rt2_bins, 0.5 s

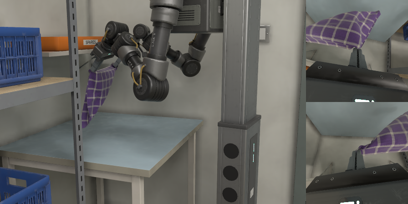R 535 -46 1102, 61 23 -76, -45 89 -9, 2. L 466 204 1103, 66 -6 -75, -2 99 -11, 2. Base. Camera -532 1389 1236, 50 -85 -18, -86 -51 -1

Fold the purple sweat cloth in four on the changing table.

0 128 129 128 116 127 144 253 128 128 128 128 128 128 252 128 128 128
